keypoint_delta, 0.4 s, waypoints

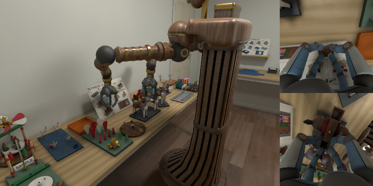R 66 549 1355, -7 100 4, 47 7 -88, 37, tips 0 -35 179, 30 3 178, 1 21 175, -25 -1 177. L -267 599 1296, 1 100 0, 4 0 -100, 34, tips 0 27 178, 27 0 179, 0 -26 178, -26 0 179. Base. Camera 711, -1 35 93, 100 2 0

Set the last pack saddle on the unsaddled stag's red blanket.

R499490502502500496498500504t500500500i501499500m500500500r497501501 L500500500500500495499500504t500500500i500500500m500500500r500500500 B500500500
